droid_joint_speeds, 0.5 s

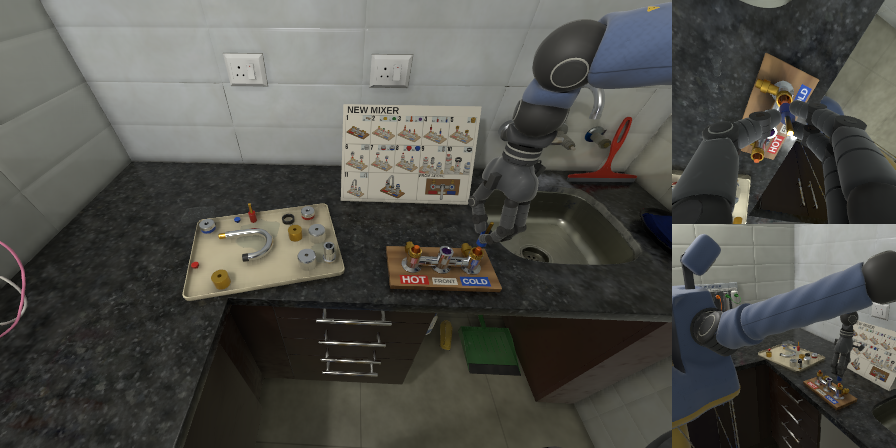R joints 139 59 -139 127 -74 20 -44, 563 -403 148, -8 3 -100, -97 -23 7, 8, tips 0 -15 176, 15 16 177, -15 15 178. Torso joints 659. Base. Head -6 44. Camera 137 -16 619, 71 -7 -70, -10 -99 0

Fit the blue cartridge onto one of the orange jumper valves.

[-0.03, 0.00, 0.00, -0.01, 0.01, -0.03, -0.01, 1.00, 0.000, 0.000, 0.000, 0.000, 0.000, 0.000, 0.000, 0.000, 0.000, 0.000, 0.000, 0.000, 0.000, 0.00, 0.00]
